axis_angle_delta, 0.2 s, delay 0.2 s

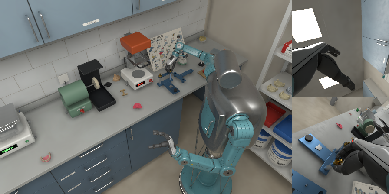R 251 -637 1017, -1 0 -100, 87 49 -1, 17, tips 14 30 124, 24 63 125, 6 63 124. L 498 217 1237, 97 -6 22, 23 9 -97, 96, tips 15 12 123, 21 -106 124, 4 -106 125. Base. Camera 565 912 2232, -4 -72 -70, -100 9 -3

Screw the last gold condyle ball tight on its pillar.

right position: 0.0 0.1 0.0; rotation: -0.01 0.00 -1.00 47.4; gripper: 0.3; thumb: 0.2 0.8 -0.2; index: -0.1 -0.3 -0.1; middle: 0.0 -0.3 -0.1
left position: 0.0 0.0 0.0
base: 0.0 0.0 0.0
